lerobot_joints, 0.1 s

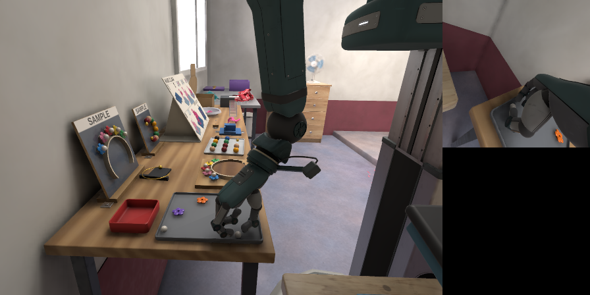R joints -39 81 113 -52 5, 371 275 8, -1 6 -100, 82 57 3, 7, tips 18 30 107, 18 63 108, 7 43 74. Torso joints 864. Base. Camera 340 659 327, 15 -93 -34, -99 -17 1
{"j1.pos": -39.0, "j2.pos": 80.6, "j3.pos": 113.0, "j4.pos": -52.3, "j5.pos": 4.9, "grip.pos": 8, "thumb_x.pos": 17.6, "thumb_y.pos": 30.5, "thumb_z.pos": 106.6, "index_x.pos": 17.9, "index_y.pos": 62.6, "index_z.pos": 107.8, "middle_x.pos": 6.6, "middle_y.pos": 43.2, "middle_z.pos": 74.3, "t1.pos": 863.9, "forward.pos": 0.0, "left.pos": 0.0, "turn_left.pos": 0.0}

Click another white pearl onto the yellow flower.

{"j1.pos": -39.0, "j2.pos": 81.2, "j3.pos": 112.5, "j4.pos": -52.4, "j5.pos": 5.0, "grip.pos": 8, "thumb_x.pos": 17.5, "thumb_y.pos": 30.4, "thumb_z.pos": 106.6, "index_x.pos": 17.8, "index_y.pos": 62.7, "index_z.pos": 107.9, "middle_x.pos": 6.6, "middle_y.pos": 43.3, "middle_z.pos": 74.5, "t1.pos": 863.9, "forward.pos": 0.1, "left.pos": 0.0, "turn_left.pos": 0.0}
